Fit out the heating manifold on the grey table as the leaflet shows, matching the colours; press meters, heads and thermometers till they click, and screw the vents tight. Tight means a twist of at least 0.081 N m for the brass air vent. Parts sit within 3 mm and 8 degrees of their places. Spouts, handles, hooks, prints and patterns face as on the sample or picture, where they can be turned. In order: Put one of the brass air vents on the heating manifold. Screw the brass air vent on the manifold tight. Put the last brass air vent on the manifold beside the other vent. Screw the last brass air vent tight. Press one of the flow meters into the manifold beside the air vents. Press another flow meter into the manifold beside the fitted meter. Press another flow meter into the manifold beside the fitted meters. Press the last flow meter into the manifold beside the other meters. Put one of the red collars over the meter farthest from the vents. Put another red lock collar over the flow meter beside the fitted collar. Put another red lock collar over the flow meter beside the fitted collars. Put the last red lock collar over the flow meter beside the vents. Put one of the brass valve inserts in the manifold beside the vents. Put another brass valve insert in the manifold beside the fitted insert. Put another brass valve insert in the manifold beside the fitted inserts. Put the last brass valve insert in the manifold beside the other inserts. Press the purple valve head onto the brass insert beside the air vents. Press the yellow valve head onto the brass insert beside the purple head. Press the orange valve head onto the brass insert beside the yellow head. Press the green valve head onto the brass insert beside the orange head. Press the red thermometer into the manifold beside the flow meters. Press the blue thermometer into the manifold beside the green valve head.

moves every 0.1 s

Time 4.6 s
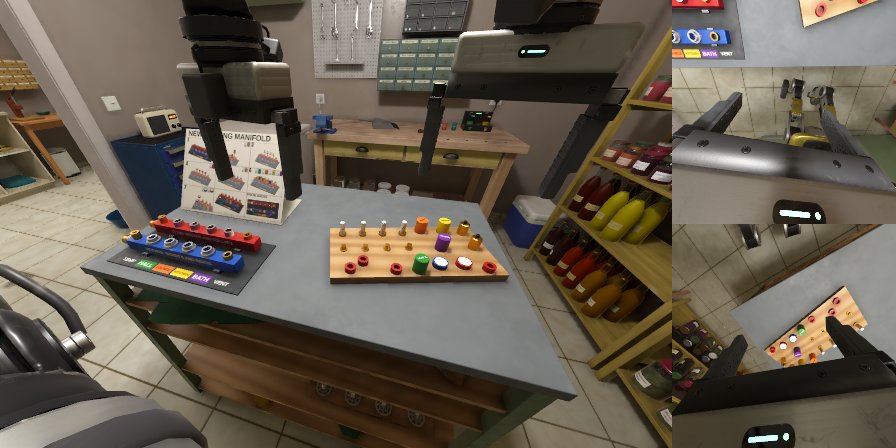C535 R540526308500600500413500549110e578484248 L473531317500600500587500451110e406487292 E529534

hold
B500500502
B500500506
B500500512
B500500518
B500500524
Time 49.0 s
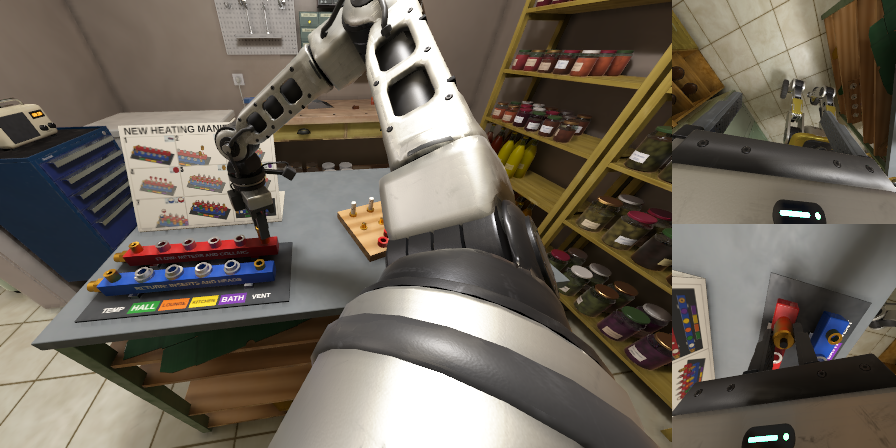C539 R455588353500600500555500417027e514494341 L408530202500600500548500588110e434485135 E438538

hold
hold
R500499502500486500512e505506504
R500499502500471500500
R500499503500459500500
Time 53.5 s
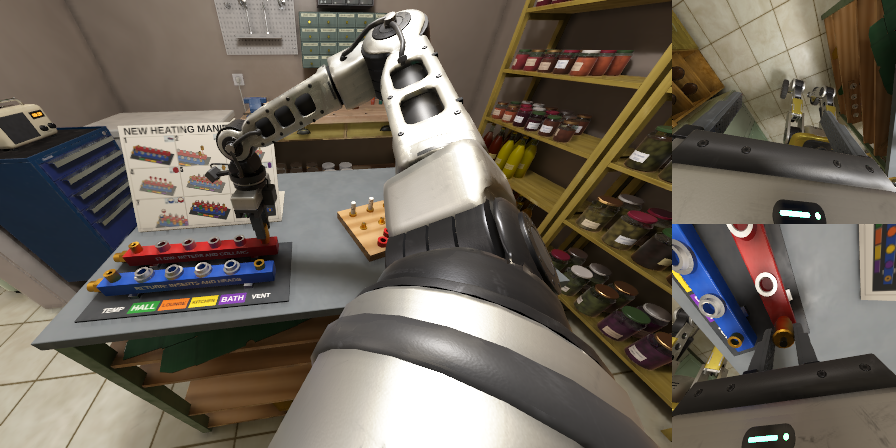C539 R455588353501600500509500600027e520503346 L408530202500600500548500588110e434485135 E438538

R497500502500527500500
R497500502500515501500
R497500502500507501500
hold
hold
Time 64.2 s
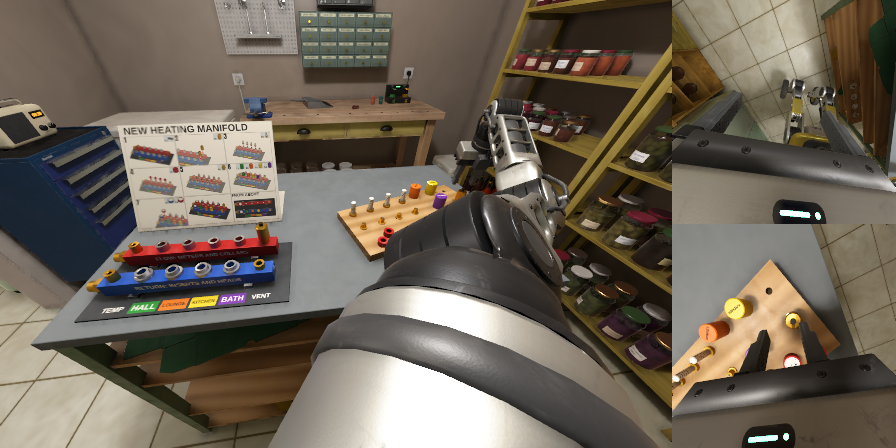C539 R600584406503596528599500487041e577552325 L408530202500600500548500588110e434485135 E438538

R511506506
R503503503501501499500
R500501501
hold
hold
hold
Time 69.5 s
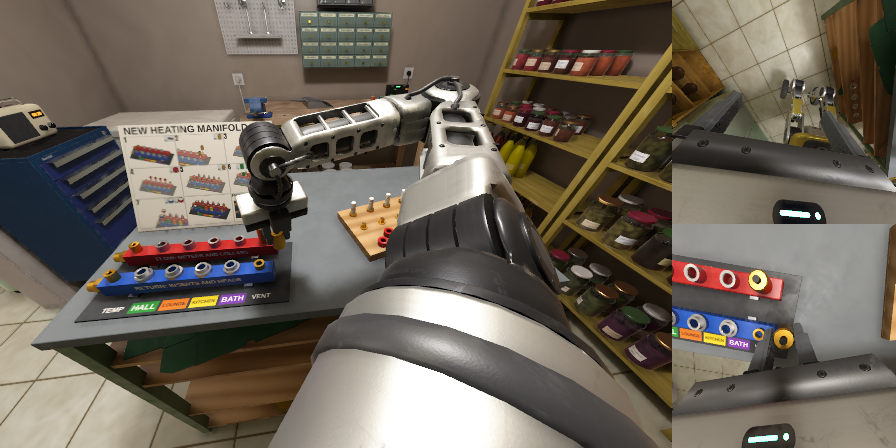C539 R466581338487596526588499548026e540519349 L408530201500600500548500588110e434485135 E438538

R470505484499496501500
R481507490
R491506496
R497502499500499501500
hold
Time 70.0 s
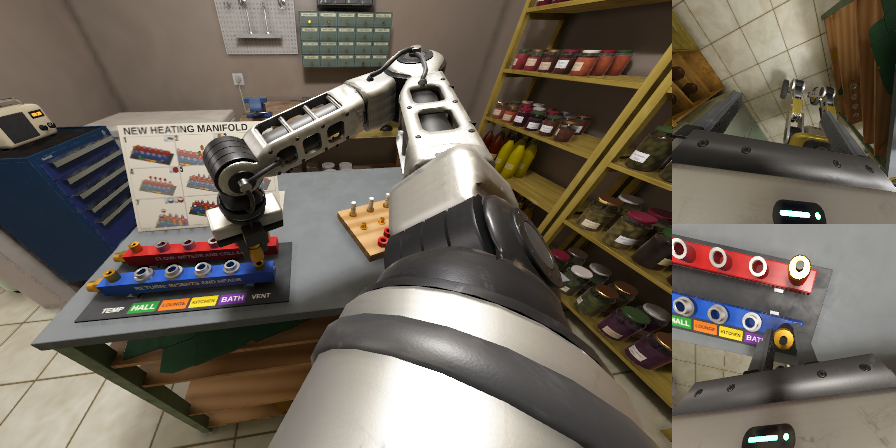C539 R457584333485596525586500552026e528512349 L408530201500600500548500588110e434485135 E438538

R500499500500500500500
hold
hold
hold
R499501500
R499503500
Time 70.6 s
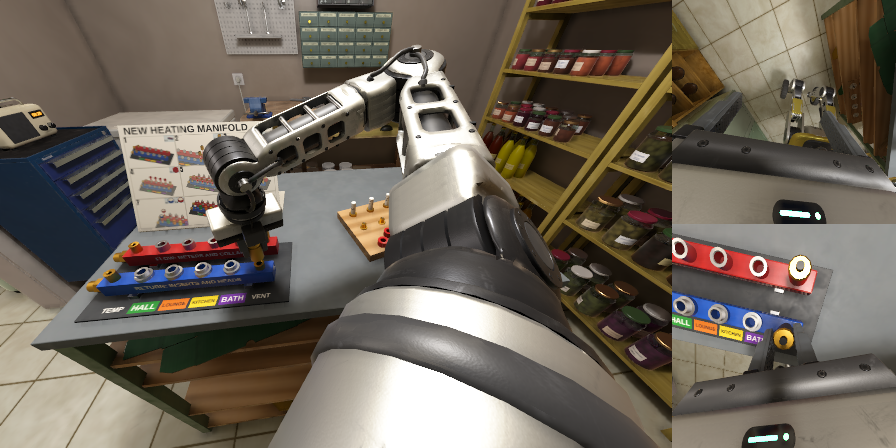C539 R457584333485596525586500552026e528512349 L408530201500600500548500588110e434485135 E438538

R500505500
R500506500
R500507500e496496499
R500507500e495494498
R500504500
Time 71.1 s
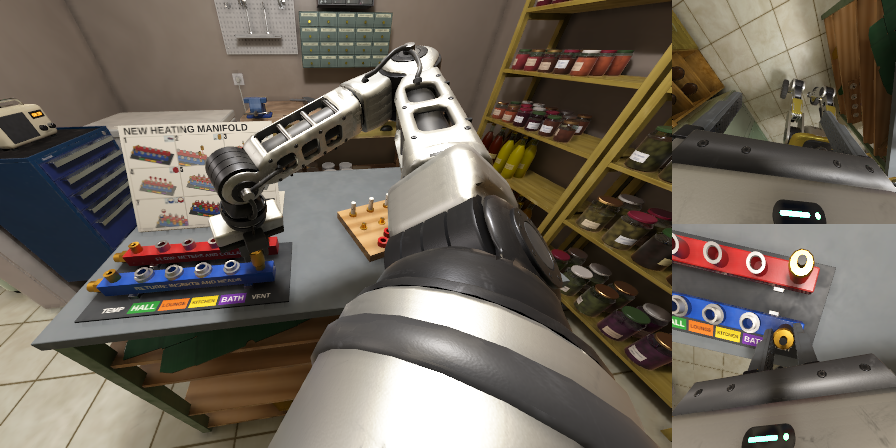C539 R457587333485596525586500552026e526511349 L408530202500600500548500588110e434485135 E438538

hold
hold
R500501501
R500500501500500500513
hold
hold
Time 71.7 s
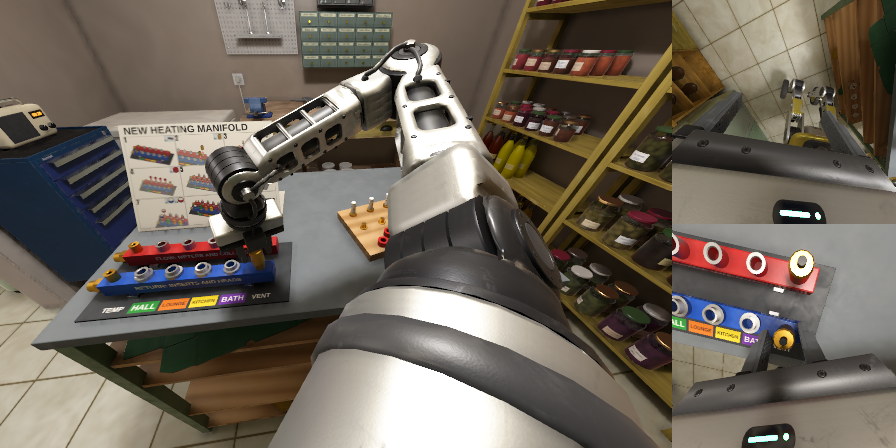C539 R457587333485596525586500552039e526511349 L408530201500600500548500588110e434485135 E438538

R500500500
R500500499500498500500
R500500499499489500500
R500501499498478499500
R500501499498471498500
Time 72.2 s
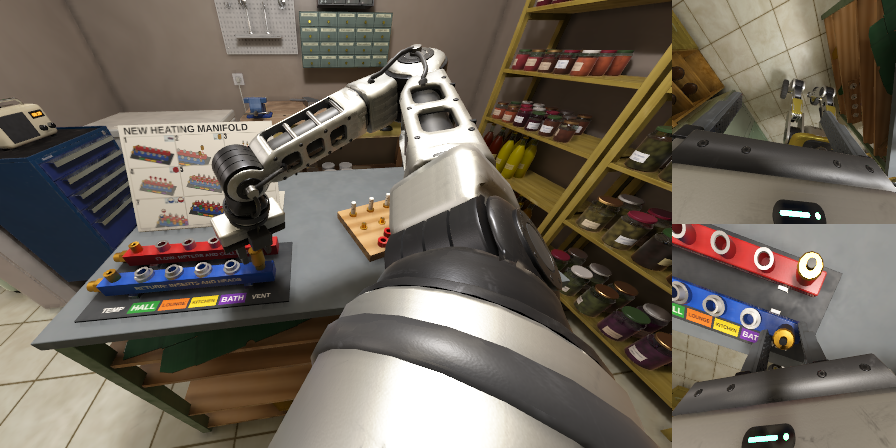C539 R457587333482596522579500561039e530512349 L408530202500600500548500588110e434485135 E438538

R499500500499468498500
R500500499499465498500
R500500499499463497500
R500500500499460497500e507507500
R500500499499458496500
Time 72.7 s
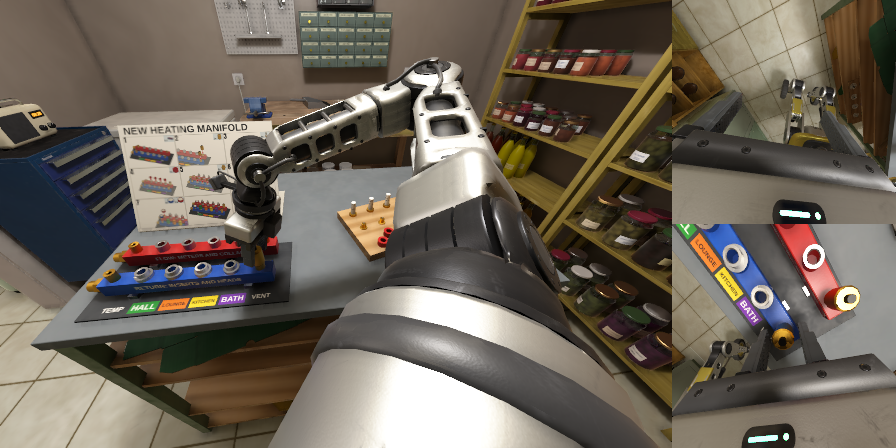C539 R456587332478597506526500596039e536516349 L408530201500600500548500588110e434485135 E438538

R500501499500457496500
R500500499501455496500e494502502
R501500500502454497500
R501501500502454497500
R500501500503454497500
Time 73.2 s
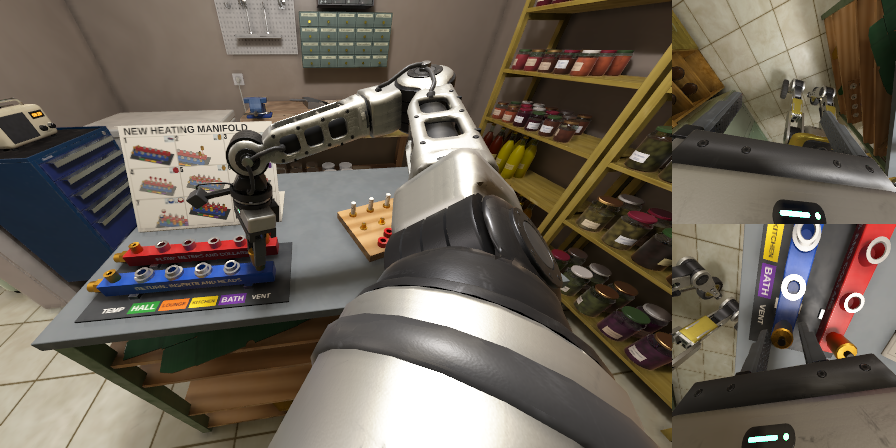C539 R457587332488599491440500580039e533516350 L408530202500600500548500588110e434485135 E438538

R500500500503454497500e484486498
R501500500503454498500
R501500500504455499500
R501500500504456500500
R500500501504457500500
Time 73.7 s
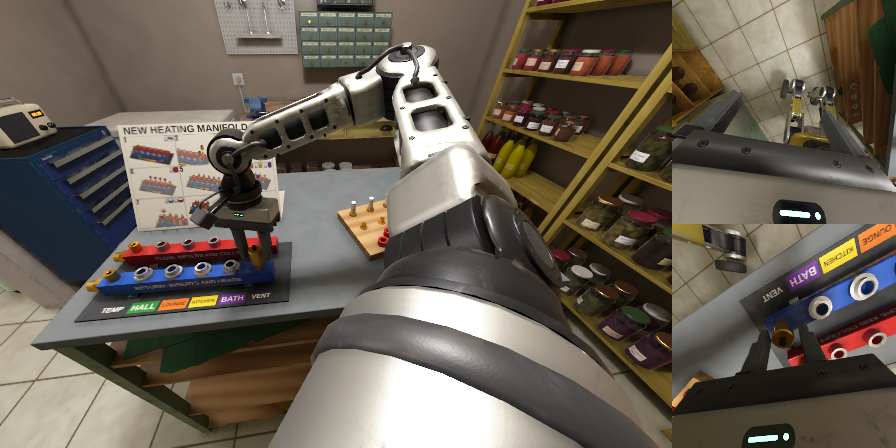C539 R457587332499600492400500507039e525511349 L408530201500600500548500588110e434485135 E438538

R500501500504459500500e491492498
R500501500503462501500
R500500500503464501500
R500500501503466502500
R500500500502469502500
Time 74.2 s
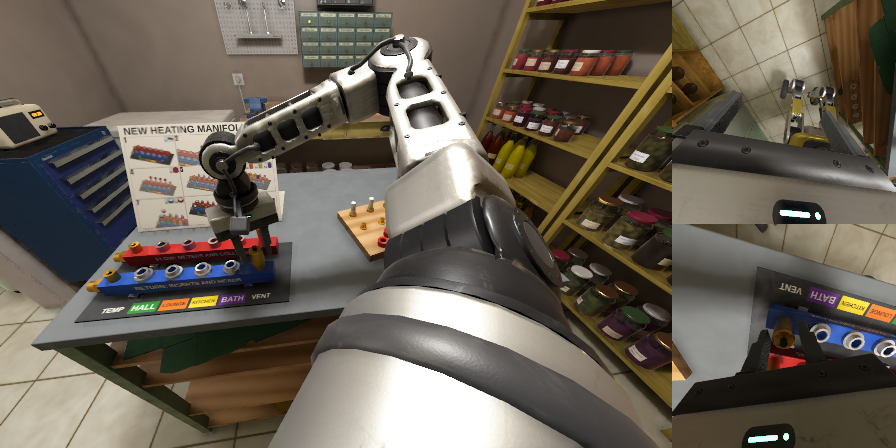C539 R457588332501600499420500440039e523509349 L408530202500600500548500588110e434485135 E438538

R500500500501474501484
R500500500501485501500
hold
R500500501500499500500
R500500501500500500500
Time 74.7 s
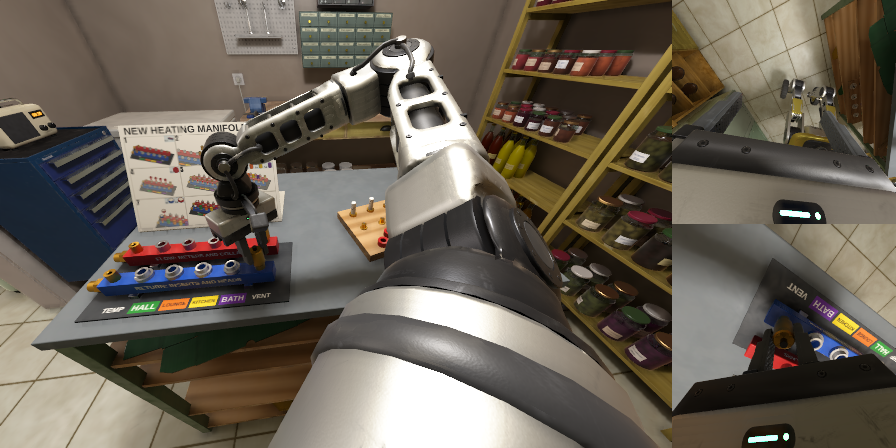C539 R457588332500600500437500422027e523510349 L408530202500600500548500588110e434485135 E438538

R500500501500500500495
hold
R500501500
R500502501500503500500
R500502501500515500500
R500502501500529500500
R500502500500542500500e500500500
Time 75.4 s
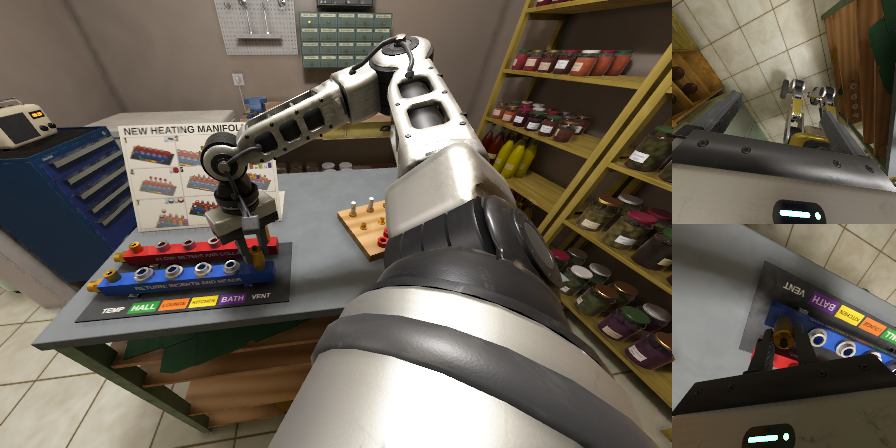C539 R457588332500600500422500437027e523509348 L408530202500600500548500588110e434485135 E438538

R500502500500550500500
R500502500500553500500
R500502500500554500500
R499502500500555500500
R499502500500554500500e498497499
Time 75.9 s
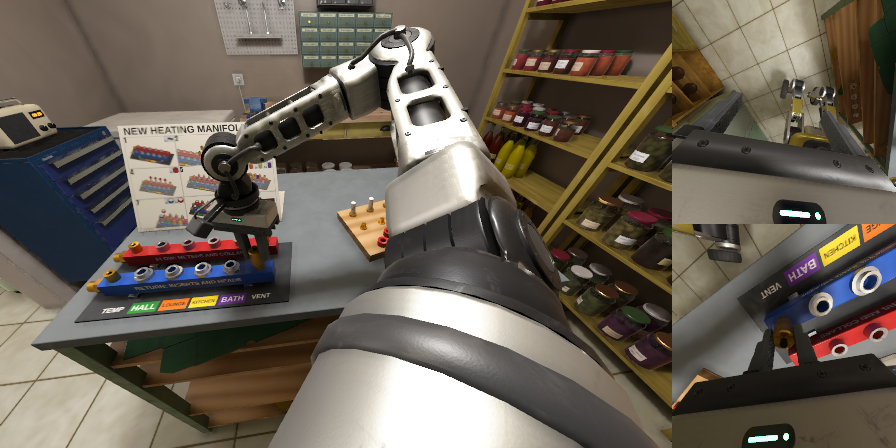C539 R457588332500600500404500528027e523506348 L408530202500600500548500588110e434485135 E438538

R499502500500554500500
R498502500500554500500
R498502500500554500500
R498502500500555500500e497496498
R498502501500555500500
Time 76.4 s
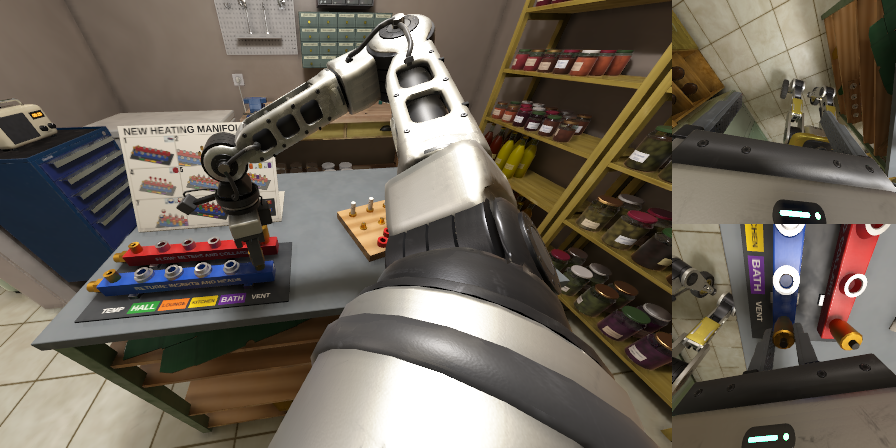C539 R457588332500600500472500596027e522504347 L408530202500600500548500588110e434485135 E438538

R498502501500554500500
R497502501500554500500
R497502501500554500500
R497502502500554500500
R498502502500555500500e497494497
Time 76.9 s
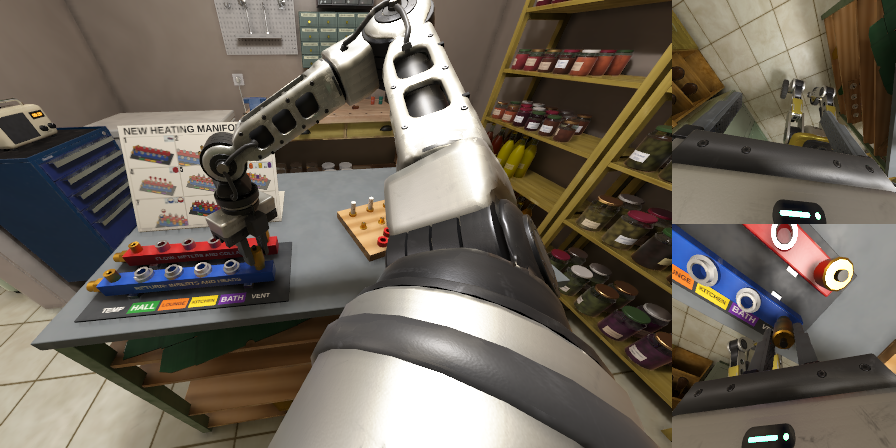C539 R457588332501600500565500576027e520499344 L408530202500600500548500588110e434485135 E438538

R498502502500555500500
R498502503500554500500
R498502503500554500500
R498502503500552500500
R499502503500542500500e496493496
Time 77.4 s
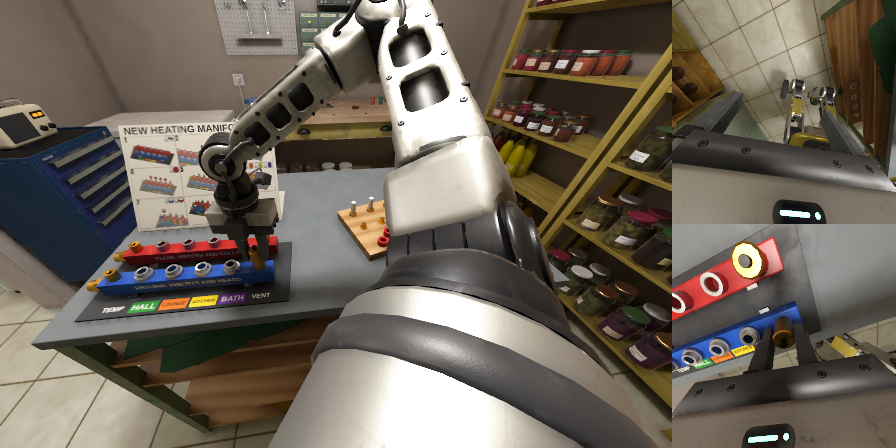C539 R457588332500600500599499487027e517494341 L408530202500600500548500588110e434485135 E438538

R499502503500530500500
R499502503500517500500
R499502503500508500500
hold
hold
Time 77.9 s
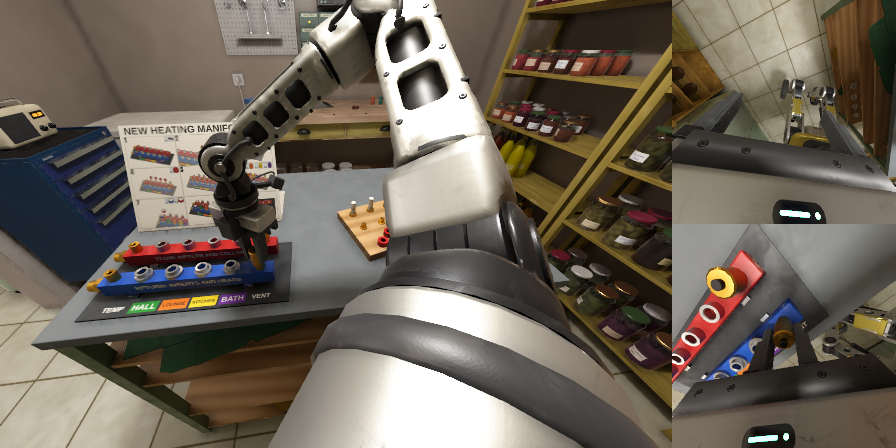C539 R457588332500600500591500458027e516493340 L408530202500600500548500588110e434485135 E438538

R500502503500486500512
R500502503500470500500
R499502503500458500500
R499500500500451501500
R500500499500447501500
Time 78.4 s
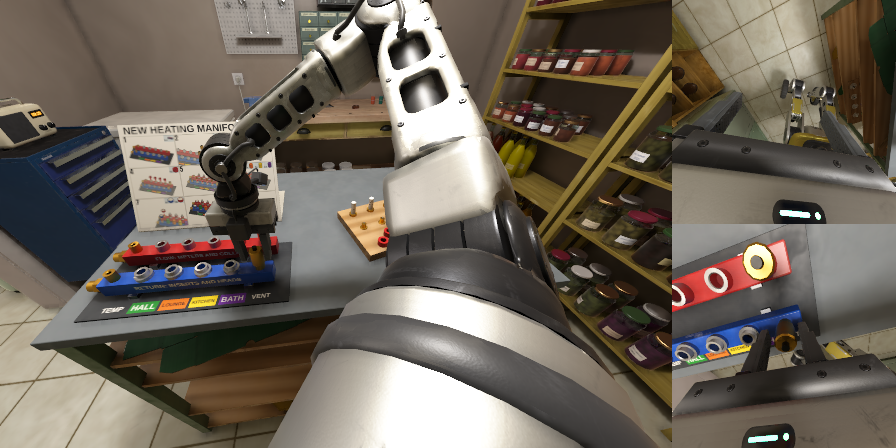C539 R457588332500600500599500515039e518496342 L408530201500600500548500588110e434485135 E438538

R501500500500446500500e506512507
R500500500500447500500
R500500500500447500500
R500500500500446500500
R500500500500446500500
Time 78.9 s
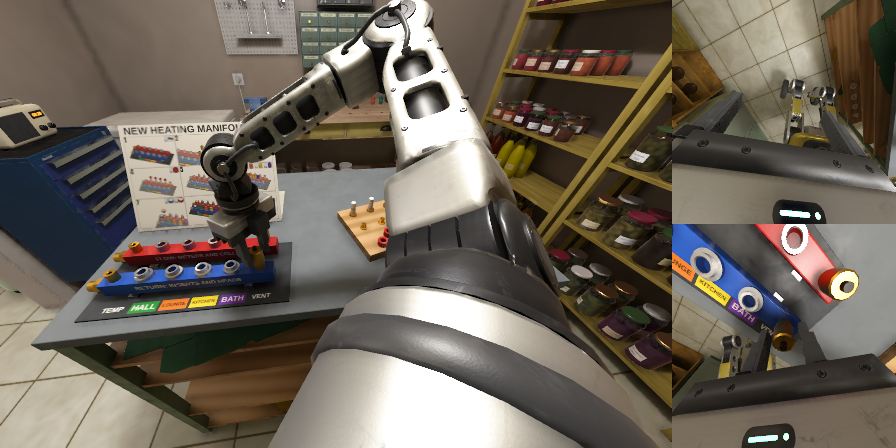C539 R457588332500600500540500592039e520501345 L408530202500600500548500588110e434485135 E438538

R500500500500447500500e503509504
R500500500500447500500
R500501500500447500500
R500500500500446501500
R500500500500446501500
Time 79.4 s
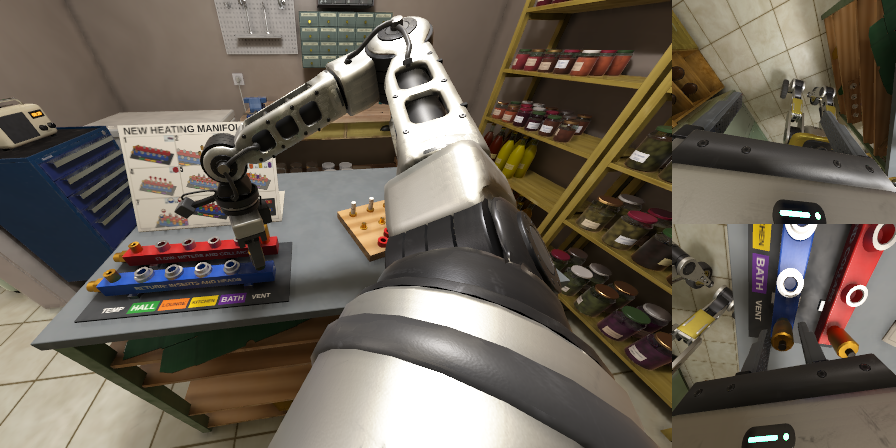C539 R457588332500600500444500583039e522505347 L408530201500600500548500588110e434485135 E438538

R500500500500447500500e502508503
R500500500500447499500
R500500500500447500500
R500500500500446500500
R500500500500446500500
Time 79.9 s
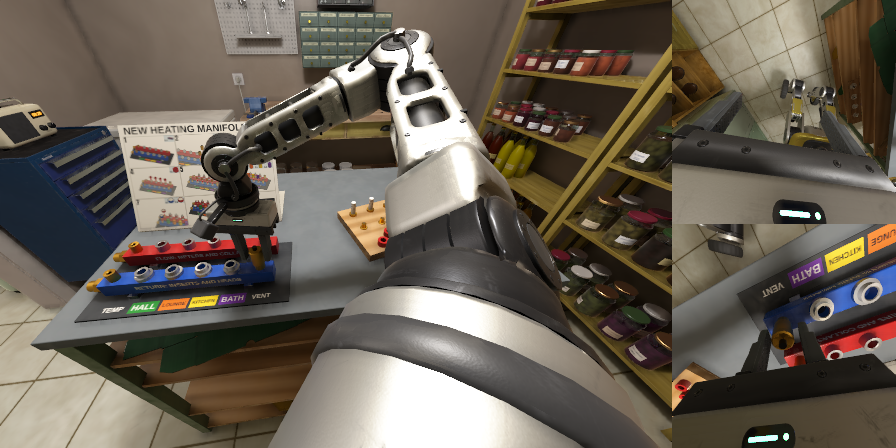C539 R457588332500600500400500497039e523508348 L408530202500600500548500588110e434485135 E438538

R500500500500447500500e501506502
R500500500500449500500
R500500500500459500500
R500500500500474500484
R500500500500499500500
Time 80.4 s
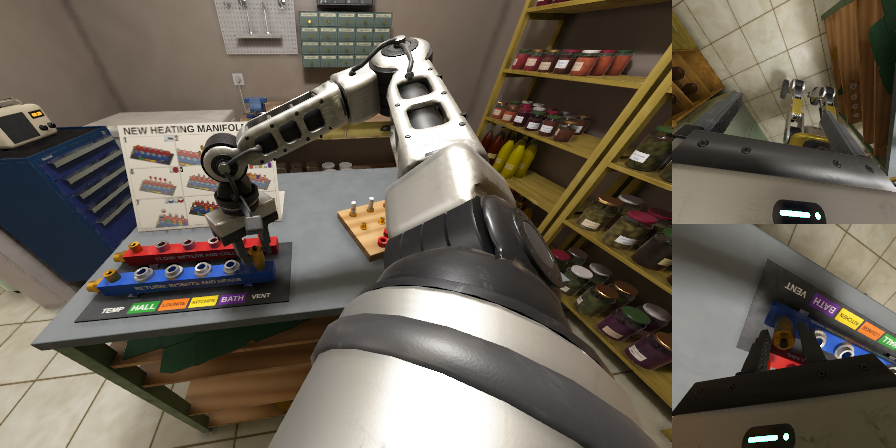C539 R457588332500600500433500426027e523509349 L408530202500600500548500588110e434485135 E438538

R500500500500523500500
R500500500500541500500e500500500
R500500500500550500495
R500500500500553500500
R500500500500553500500
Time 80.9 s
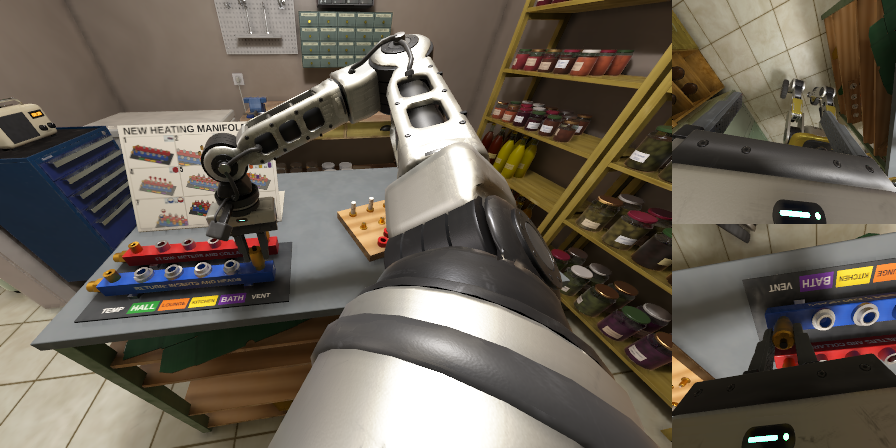C539 R457588332500600500401500489026e523508348 L408530201500600500548500588110e434485135 E438538

R499500500500553500500
R499500500500553500500e499497499
R499500500500553500500
R498500500500553500500
R498500500500554500500
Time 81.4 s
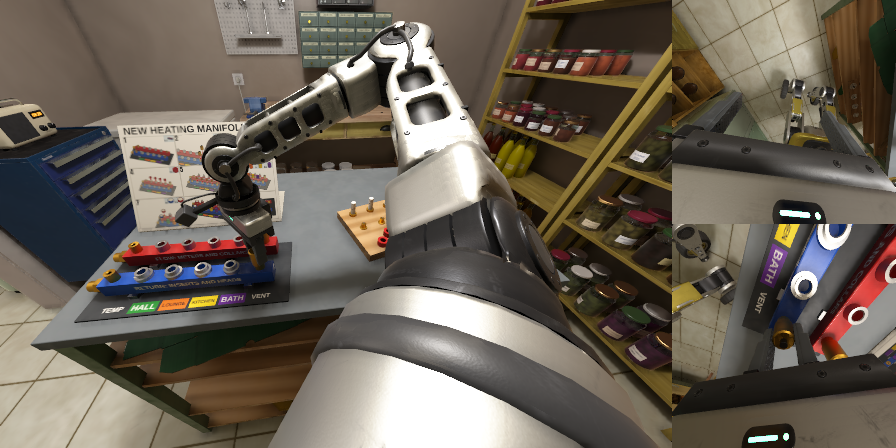C539 R457588332500600500437500578026e522505347 L408530202500600500548500588110e434485135 E438538

R498500500500554500500e497495498
R498500501500553500500
R497500501500553500500
R497500501500553500500
R497500502500553500500e497494497
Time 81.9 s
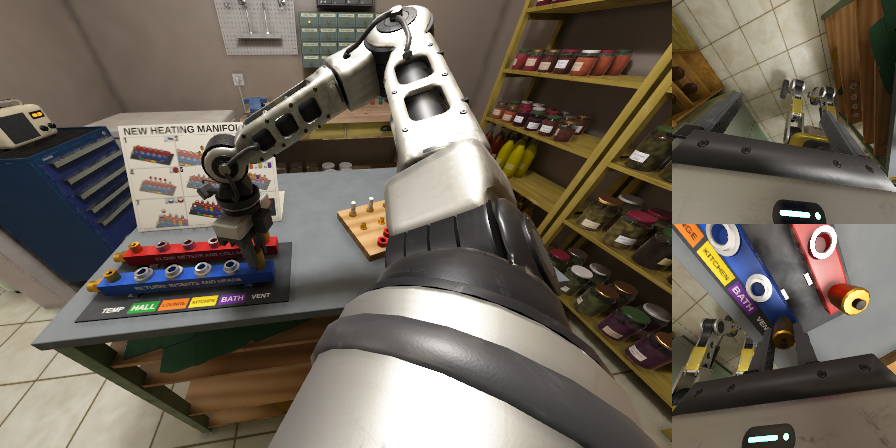C539 R457588332500600500532500595026e521502346 L408530202500600500548500588110e434485135 E438538

R497500502500554500500
R497500502500554500500
R498500502500553500500
R498500503500553500500
R498499503500554500500e497492496
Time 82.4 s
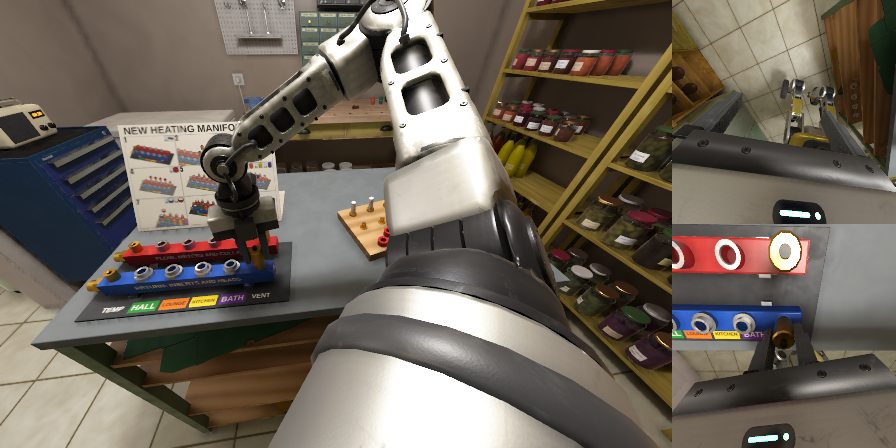C539 R457588332500600500597500524026e518497343 L408530202500600500548500588110e434485135 E438538

R498499503500552500500
R499499503500541500500
R499499503500528500500
R499499503500516500500
R499499503500507500500
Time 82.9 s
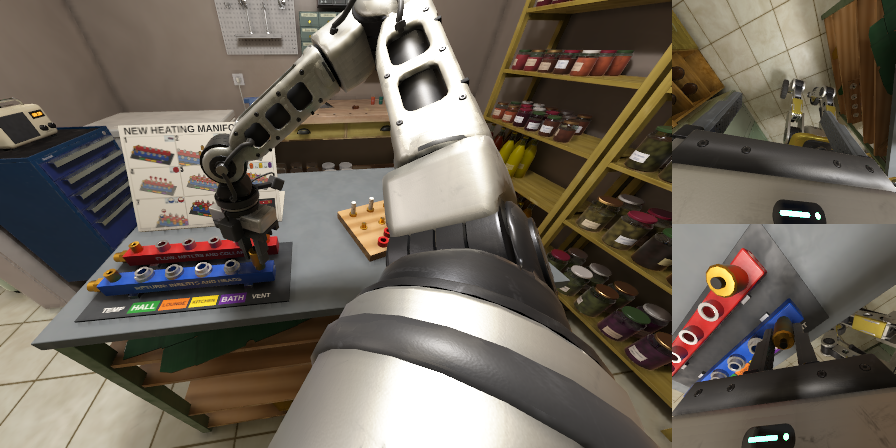C539 R457588332500600500591500460026e517493341 L408530202500600500548500588110e434485135 E438538

hold
hold
R500499503500485500513
R500499503500469500500
R500500502500457500500
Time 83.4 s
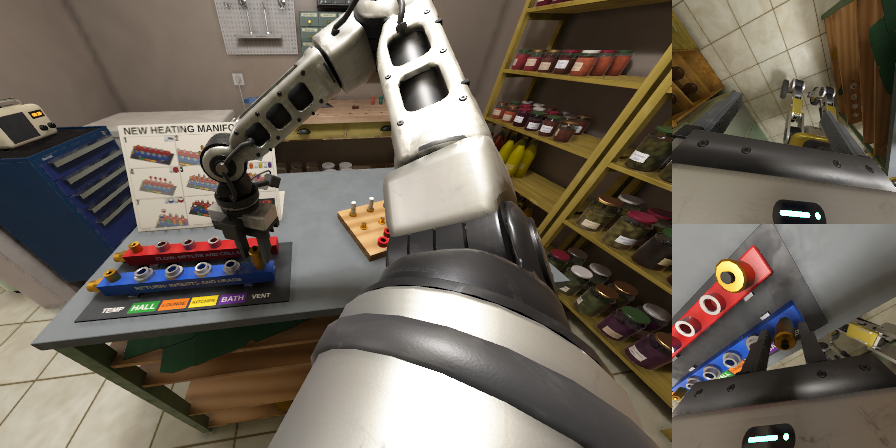C539 R457588332500600500598500478039e517494341 L408530202500600500548500588110e434485135 E438538

R500501500500450500500
R500500500500447500500e506512507
R500500500500447500500
R500500500500447500500
R500500500500447500500
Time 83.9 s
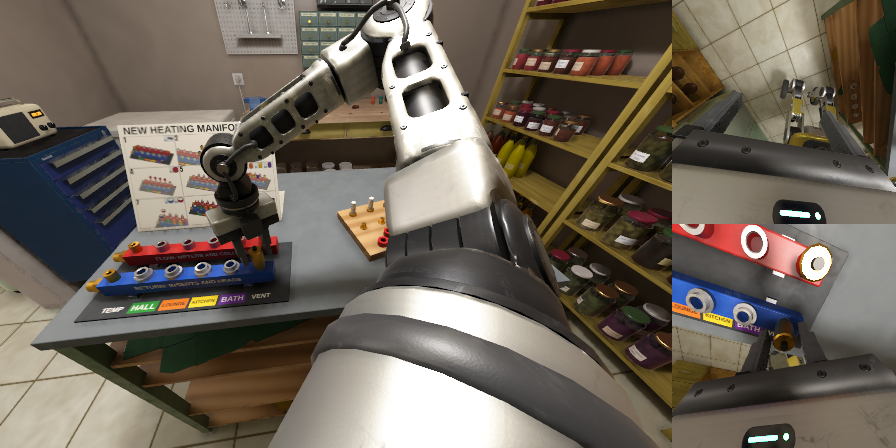C539 R457588332500600500579500561039e520500344 L408530201500600500548500588110e434485135 E438538

R500500500500446500500
R500500500500446501500e505511505
R500500500500447500500
R500500500500447500500
R500500500500446500500
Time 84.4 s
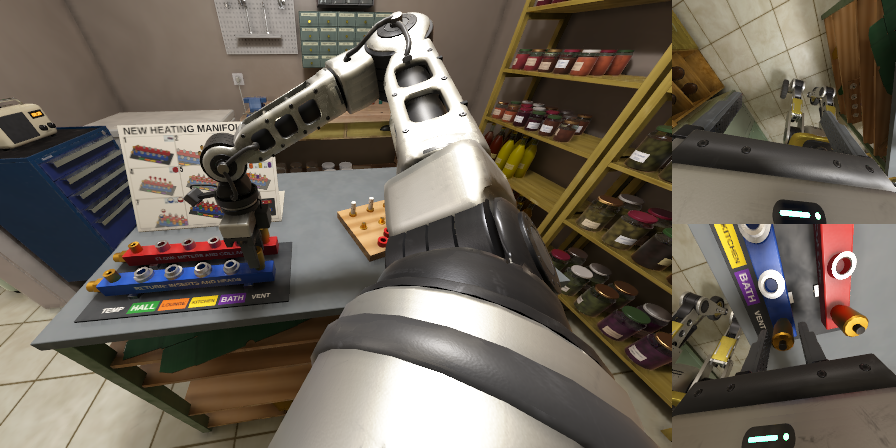C539 R457588332500600500481500598039e521504346 L408530201500600500548500588110e434485135 E438538

R500500500500446500500
R500500500500447500500e503507503
R500500500500447500500
R500500500500446500500
R500500500500446500500
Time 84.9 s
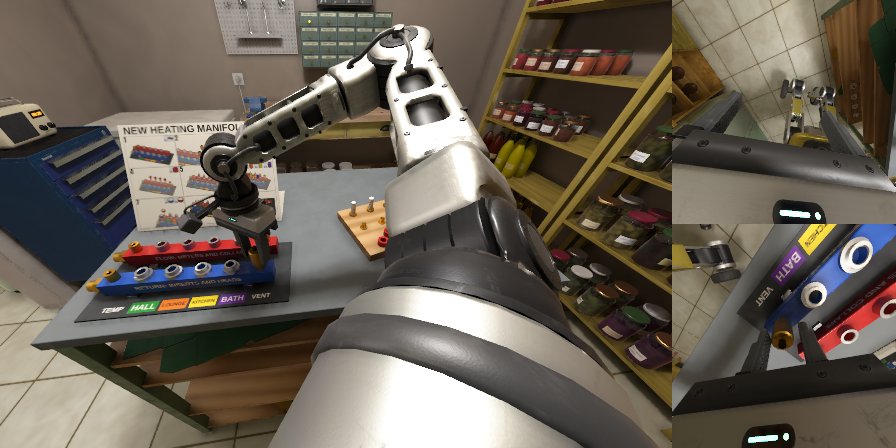C539 R457588332500600500407500536039e522507348 L408530201500600500548500588110e434485135 E438538

R500500500500447500500e503507503
R500500500500447500500
R500500500500446500500
R500500500500448500500
R500500500500459500500
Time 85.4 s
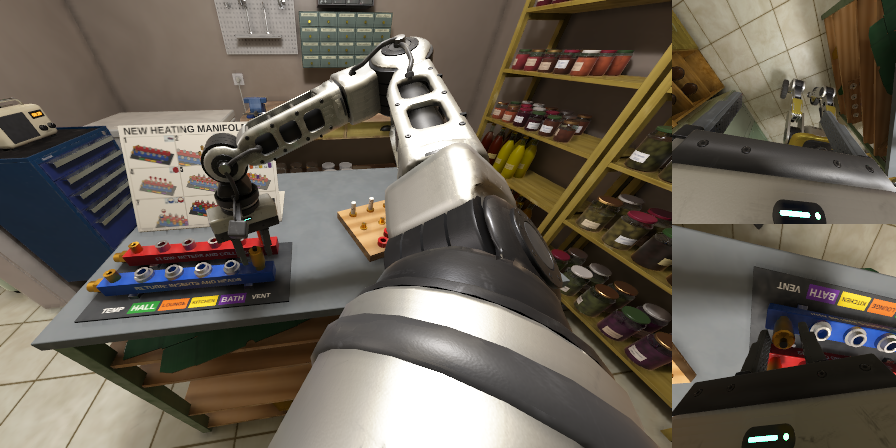C539 R457588332500600500419500441039e523509349 L408530202500600500548500588110e434485135 E438538

R500500500500474500484
R500500500500500500500
R500500500500524500500e500501500
R500500500500541500500
R500500500500549500495
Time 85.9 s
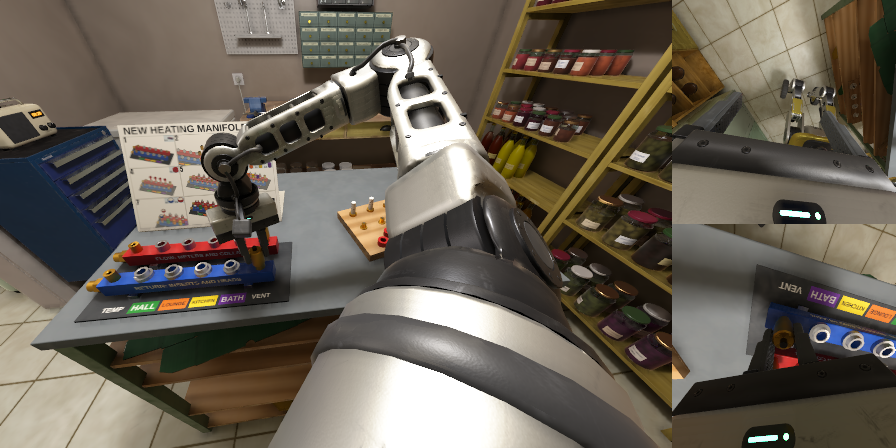C539 R457588332500600500412500452026e523509348 L408530201500600500548500588110e434485135 E438538

R500500500500552500500
R500500500500553500500e499498499
R499500500500554500500
R499500500500554500500
R499500500500553500500
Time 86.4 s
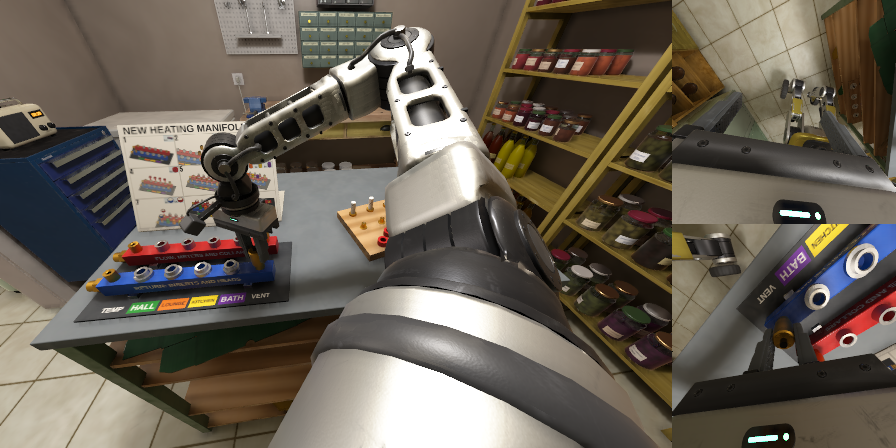C539 R457588332500600500412500548026e522507348 L408530201500600500548500588110e434485135 E438538

R498500500500553500500e498496499
R498500500500553500500
R498500500500553500500
R498500501500554500500
R497500501500554501500
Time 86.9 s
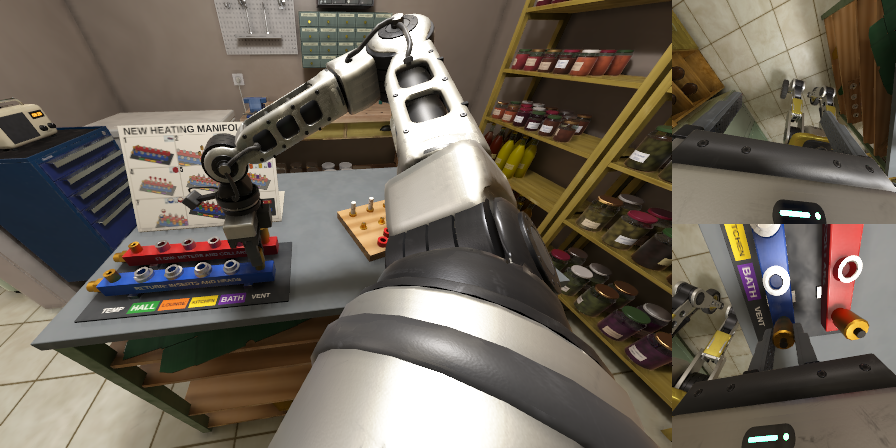C539 R458588332501600500492500600026e521503346 L408530202500600500548500588110e434485135 E438538

R497500501500553501500e497495498
R497500501500553501500
R497500502500553501500
R497500502500553500500
R497500502500554500500
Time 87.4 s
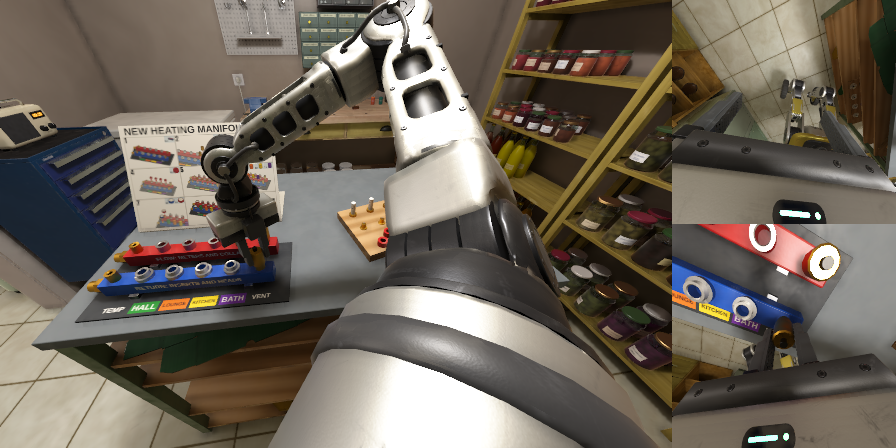C539 R457588332501600500580500561026e519500345 L408530202500600500548500588110e434485135 E438538

R498500503500554501500e496493495
R498500503500553500500
R498500503500551500500
R499499503501541500500e497493496
R499499503501529500500
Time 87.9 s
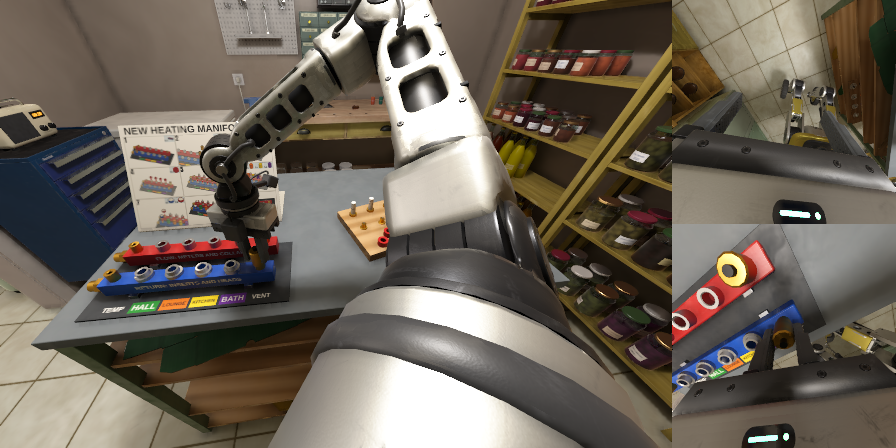C539 R457588332500600500596500473026e517495342 L408530202500600500548500588110e434485135 E438538

R499499503501516500500
R499499503501507500500
hold
hold
R500499503501485500513
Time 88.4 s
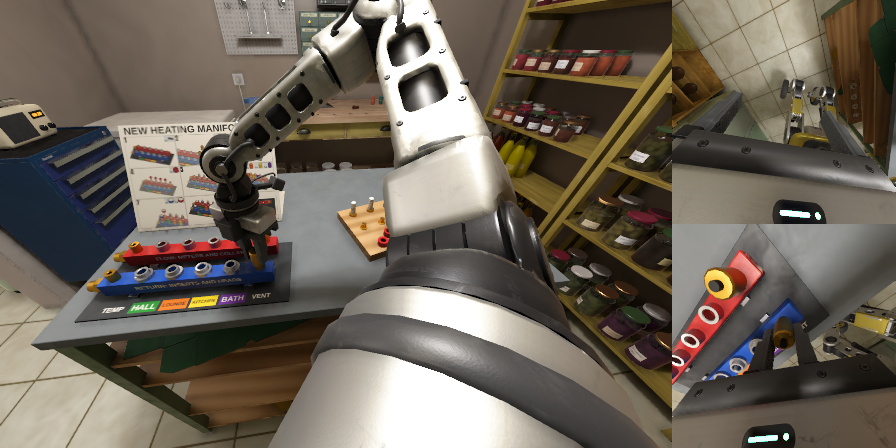C539 R457588332500600500591500458026e517494341 L408530202500600500548500588110e434485135 E438538

R500499503501469500500
R500500501500457500500
R500501500500450500500
R500500500500447500500
R500500500500447500500
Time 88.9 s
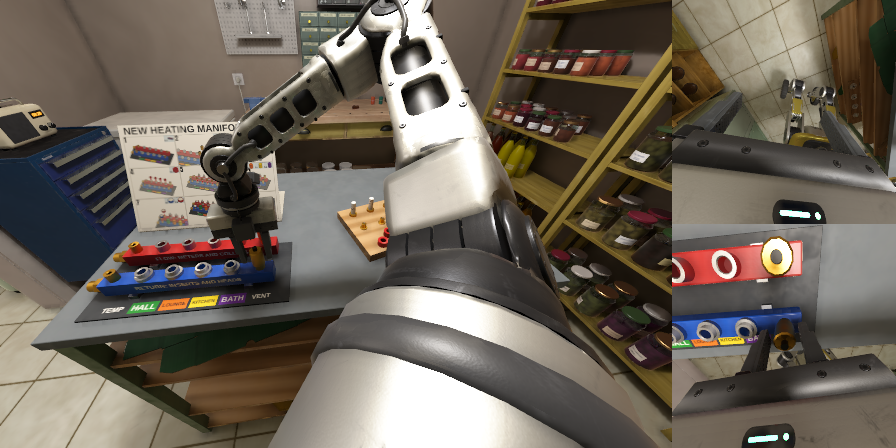C539 R457588332500600500597500525039e519498344 L408530202500600500548500588110e434485135 E438538

R500500500500447500500e505511506
R500500500500446500500
R500500500500446500500
R500500500500447501500
R500500500500447501500
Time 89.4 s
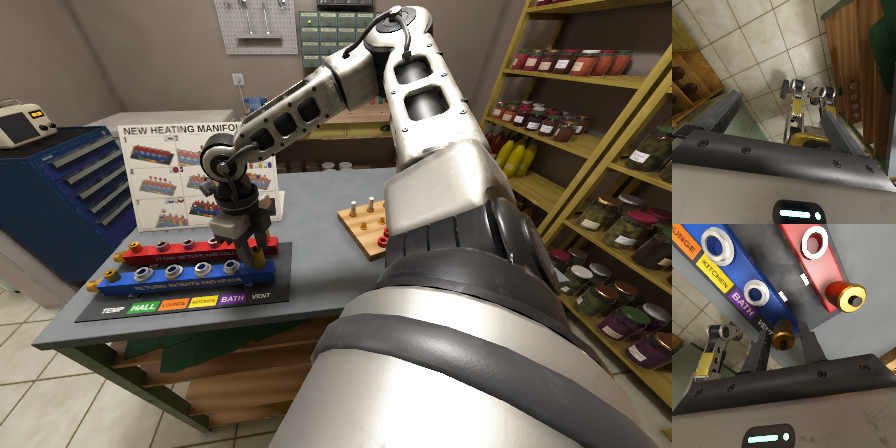C539 R457588332500600500521500598039e521503346 L408530202500600500548500588110e434485135 E438538

R500500500500447500500e503510504
R500500500500446500500
R500500500500446500500
R500500500500447500500
R500500500500447500500
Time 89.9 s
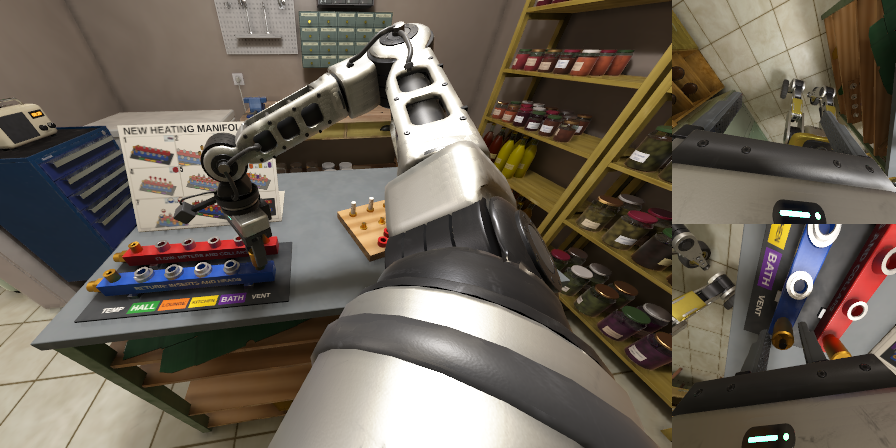C539 R457588332500600500436500577039e522506347 L408530201500600500548500588110e434485135 E438538

R500500500500446500500
R500500500500446500500e501506502
R500500500500447500500
R500500500500447500500
R500500500500446500500
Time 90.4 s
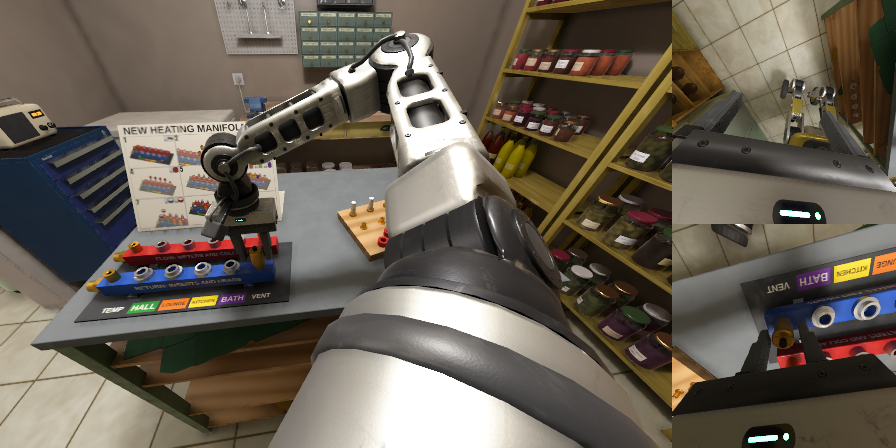C539 R457588332500600500403500477039e523508348 L408530201500600500548500588110e434485135 E438538

R500500500500448500500e502506502
R500501500500459500500
R500500500500474500484
R500500500500500500500
R500500500500524500500
